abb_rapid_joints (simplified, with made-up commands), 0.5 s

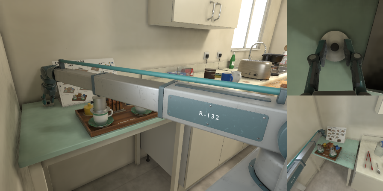R joints -20 90 279 279 -3 -60 6, 1118 372 34, 49 13 -87, 25 -97 0, 32. Torso joints 616. Base. Camera 20 427 398, 77 -55 -33, -58 -82 1
MoveAbsJ [-19.7,89.7,278.7,278.7,-2.9,-59.7,5.8], v10, fine, tool0;
g_MoveTo 31.6;
Set_torso [615.7];
Set_base [0.0,0.0,0.0];

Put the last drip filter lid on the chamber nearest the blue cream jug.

MoveAbsJ [-19.7,89.6,279.0,279.0,-2.9,-59.6,5.8], v10, fine, tool0;
g_MoveTo 6.6;
Set_base [0.0,-0.1,0.0];
